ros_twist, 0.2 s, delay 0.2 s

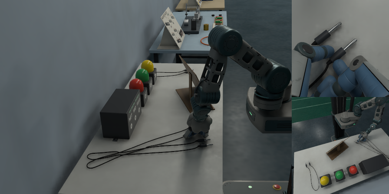R 396 61 5, -2 -55 -83, -59 68 -44, 5, tips 0 -28 160, -24 0 99, 0 -4 145, -21 0 125. Base. Camera 486 1364 833, 10 -89 -44, -99 -8 -6

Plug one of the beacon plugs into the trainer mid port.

twist: {linear: {x: 0.000, y: 0.000, z: 0.000}, angular: {x: 0.00, y: 0.00, z: 0.00}}
gripper: {position: 0.000}
thumb: {thumb_x: 0.000, thumb_y: -0.017, thumb_z: 0.002}
index: {index_x: 0.000, index_y: 0.000, index_z: 0.000}
middle: {middle_x: 0.000, middle_y: -0.009, middle_z: -0.013}
ring: {ring_x: 0.000, ring_y: 0.000, ring_z: 0.000}
cmd_vel: {linear: {x: 0.000, y: 0.000}, angular: {z: 0.00}}
